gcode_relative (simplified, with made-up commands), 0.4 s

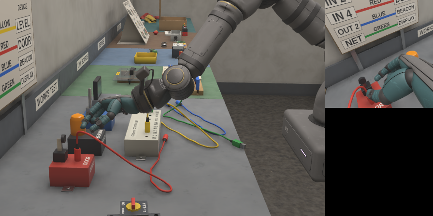R 655 152 977, 59 64 -50, 71 -70 -6, 12, tips 13 22 104, 13 56 105, 6 37 62. Base. Camera 474 1023 1290, 3 -96 -29, -100 -3 1

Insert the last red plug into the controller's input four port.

G91 G1 X-0.5 Y-0.3 Z7.9 A0.0 B0.0 C0.0 S12.0
